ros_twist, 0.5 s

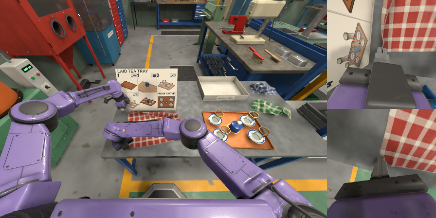R 369 210 814, 3 -5 -100, 58 -81 5, 0. L 617 252 849, 0 -18 -98, -100 -1 0, 2. Base. Head 0 50. Camera 127 0 1452, 64 0 -77, 0 -100 0

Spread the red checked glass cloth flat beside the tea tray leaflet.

right_twist: {linear: {x: 0.001, y: -0.002, z: 0.031}, angular: {x: 0.08, y: 0.06, z: 0.00}}
right_gripper: {position: 0.053}
left_twist: {linear: {x: 0.000, y: 0.000, z: 0.000}, angular: {x: 0.00, y: 0.00, z: 0.00}}
left_gripper: {position: 0.000}
cmd_vel: {linear: {x: 0.000, y: 0.000}, angular: {z: 0.000}}
head: {pan: 0.00, tilt: 0.00}
